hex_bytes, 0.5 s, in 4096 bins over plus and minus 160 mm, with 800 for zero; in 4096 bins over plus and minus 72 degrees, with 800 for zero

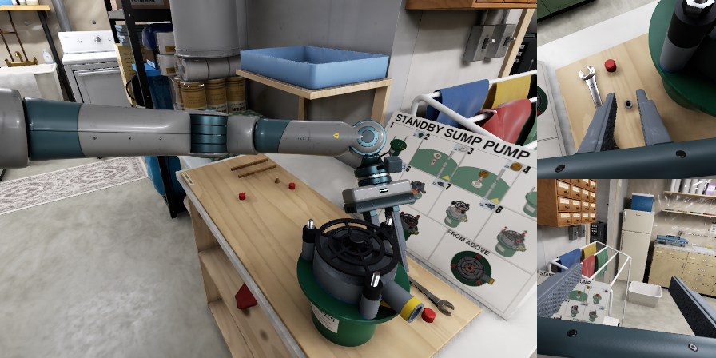R 236 -45 38, 74 7 66, 66 3 -75, 128. L 238 430 390, 16 80 -58, -96 0 -27, 30. Base. Camera 491, -1 50 87, 100 1 0

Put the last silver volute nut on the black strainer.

80080080080080080000078480393385580778AC45800800800
